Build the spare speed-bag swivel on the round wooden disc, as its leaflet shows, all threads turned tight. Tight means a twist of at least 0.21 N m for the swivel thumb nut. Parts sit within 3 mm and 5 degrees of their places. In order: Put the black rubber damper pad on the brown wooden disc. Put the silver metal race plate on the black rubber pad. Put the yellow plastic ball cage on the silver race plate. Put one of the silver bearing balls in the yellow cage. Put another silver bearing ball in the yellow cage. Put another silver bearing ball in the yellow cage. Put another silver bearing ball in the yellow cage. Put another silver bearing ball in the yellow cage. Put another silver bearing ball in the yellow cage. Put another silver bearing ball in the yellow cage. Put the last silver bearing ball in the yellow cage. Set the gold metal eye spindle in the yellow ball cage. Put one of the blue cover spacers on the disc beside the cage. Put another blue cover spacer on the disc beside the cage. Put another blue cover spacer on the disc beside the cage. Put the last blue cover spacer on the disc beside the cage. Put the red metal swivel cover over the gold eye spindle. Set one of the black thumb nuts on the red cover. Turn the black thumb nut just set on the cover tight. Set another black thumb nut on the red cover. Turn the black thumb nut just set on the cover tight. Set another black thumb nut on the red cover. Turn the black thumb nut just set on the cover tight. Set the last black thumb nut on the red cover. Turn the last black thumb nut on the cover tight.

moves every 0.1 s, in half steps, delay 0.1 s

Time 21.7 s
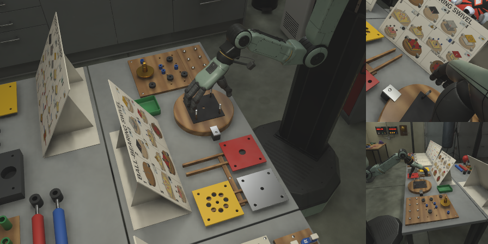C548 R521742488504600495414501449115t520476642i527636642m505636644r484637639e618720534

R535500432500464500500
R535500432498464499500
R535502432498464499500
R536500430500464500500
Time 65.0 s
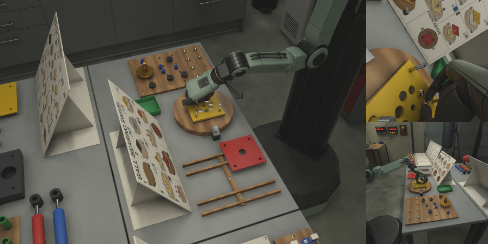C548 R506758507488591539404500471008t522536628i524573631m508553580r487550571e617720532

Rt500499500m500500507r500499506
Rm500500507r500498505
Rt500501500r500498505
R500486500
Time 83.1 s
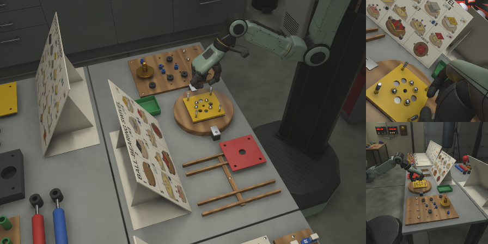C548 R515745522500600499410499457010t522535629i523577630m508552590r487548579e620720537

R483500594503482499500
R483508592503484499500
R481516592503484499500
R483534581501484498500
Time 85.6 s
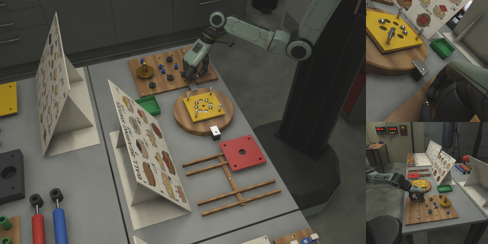C548 R510766553500600500420500440004t522540629i524574631m508552590r487548579e610719543

Rt500501500i501495500
Ri501495500
Rt500498500i500499500
Rt500501499i500499499m500500499
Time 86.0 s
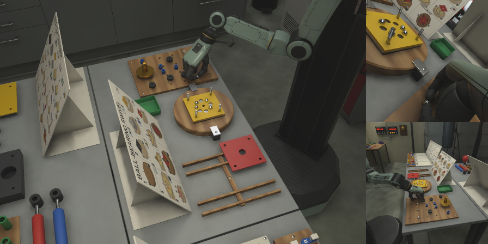C548 R510766552500600500420500440002t522539629i525570631m508552590r487548579e610719543

Rt501504498i500497498m500500497r500500497
Rt501505497i501495497m500500496r500500496
R500486500t501504498m500500496
R500468500t500505498i501494498m500500496r500500496
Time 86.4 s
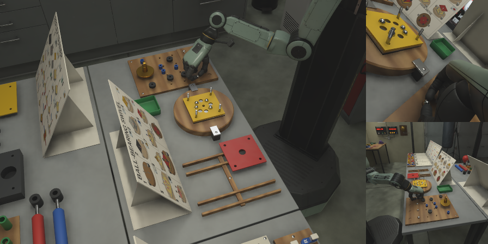C548 R510765553500600500420500440001t522540628i525569630m508552586r487548576e610719543

R499444491500494500500m500500496
R501424477502488501500m500500496r500500497
R502426458504478501500t501506498m500500496r500501497
R502444439503470503500
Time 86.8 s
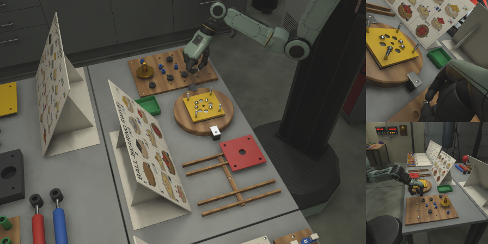C548 R510750548498600502426500433001t522540628i524569631m508552581r487548572e607718543

R502464430503464503500m500500496r500501497
R502480430503462503500
R502492430503464503500m500501497r500501498
R502498428500464504500
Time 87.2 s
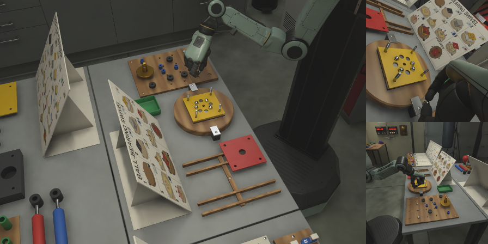C548 R510745532494600504447501415001t522540628i524569631m508553577r487550569e603718541

R502500428500462504500m500501499r500502498
R504500431502464505500
R503504432500466506500
R503510437500466506500
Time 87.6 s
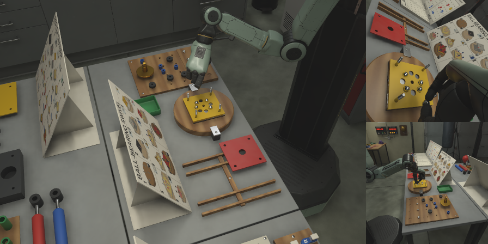C548 R510745516489599504473501404002t522540628i524569631m508554576r487552567e600717538

R501528453499474504500
R500548472499486502500
R500552489
R501544498497498501500
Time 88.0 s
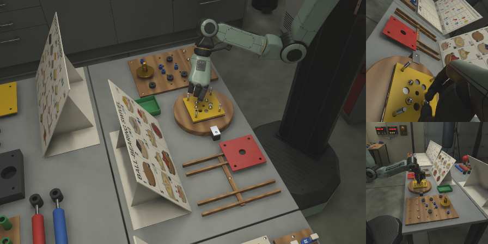C548 R510754509487599503486501401002t522540628i524569631m508554576r487552567e600717537

R502528501
hold
hold
R500500500t500505498i501495497
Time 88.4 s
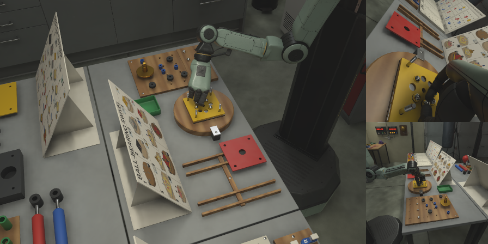C548 R510758509486599502486500401002t522540628i524569631m508554576r487552567e601717537

Rt500502499i500498499
Rt500499500i500501500
hold
Rt500499500i500501500
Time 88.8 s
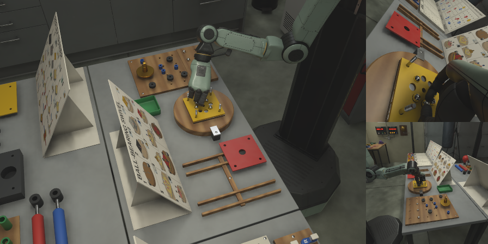C548 R510758509486599502486500401002t522540628i524569631m508554576r487552567e601717537

Rt500496500i499505500m500499506r500498505
Rt500494500i499508500m500499507r500497507
Rt500496500m500501508r500498509
Rt500499500m500500507r500499507
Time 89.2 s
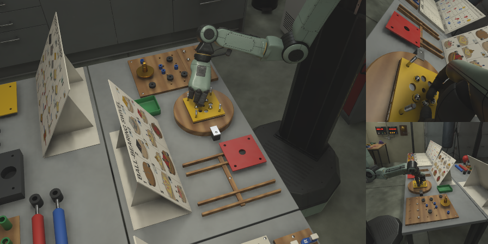C548 R510758509486599502486500401011t522535628i523576631m508553583r487549574e601717537

Ri500501500m500500506r500500505
Rm500499505
R500484500
R500462500r500500501
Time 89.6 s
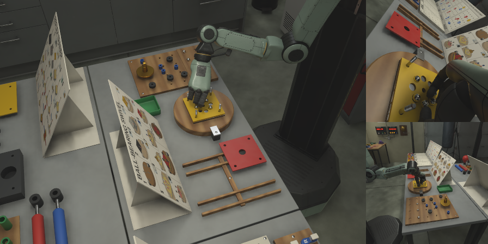C548 R510757509486599502486500401010t522536628i523577631m508552589r487549579e601717537

R499448513501508498500
R497442529501518498500
R494458543499526497500
R494482554500532496500
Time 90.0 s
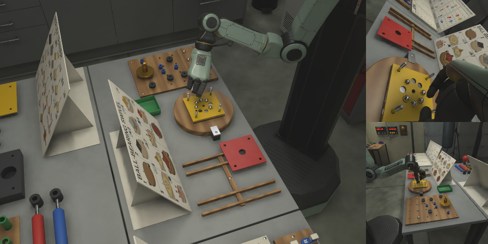C548 R509746515487599503474500403010t522536628i523577631m508552590r487549580e600717538

R495496558500536496500
R494500560500536496500
R494500560500536496500
R494500560499536497500
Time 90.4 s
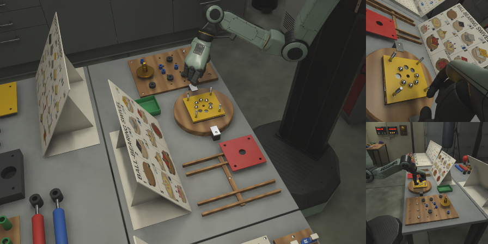C548 R508745528492600505448500414010t522536628i523577631m508552590r487549580e603718540

R494502560499536497500
R492500559499536497500
R495500558497536497500
R495500558497536497500
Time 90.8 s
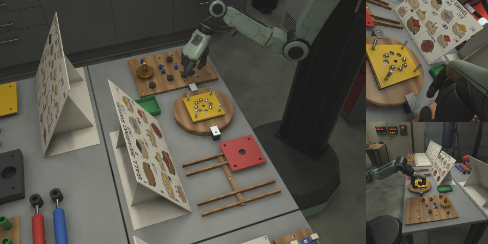C548 R507745542496600503426499432010t522536628i523577631m508552590r487549580e606718542

R494502560499536497500
R494502560499536497500
R494508560499536497500
R494514560498534499500
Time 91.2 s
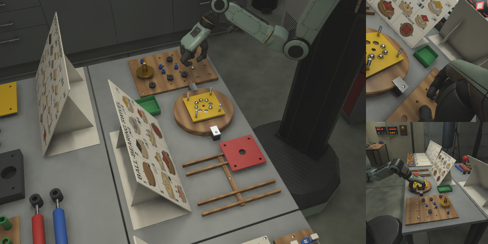C548 R506746555499600502410500455010t522536628i523577631m508552590r487549580e607718544

R495530558498534499500
R496548554498534499500
R497556540498524499500
R499552519500512500500
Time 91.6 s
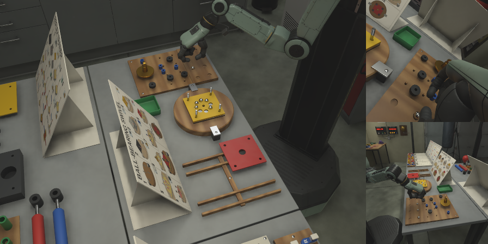C548 R505755566501600499403500477010t522536628i523577631m508552590r487549580e609719544

R500536504
hold
hold
hold
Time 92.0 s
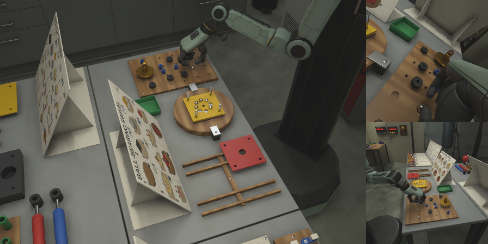C548 R505760567500600499402500479010t522536628i523577631m508552590r487549580e610719544

R497512501
R497524503
R499528504
R499526502
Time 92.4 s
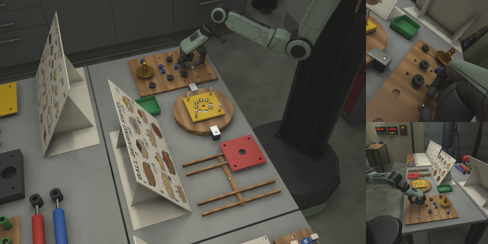C548 R505764568500600500402500479010t522536628i523577631m508552590r487549580e610719544

hold
R501504498
hold
hold
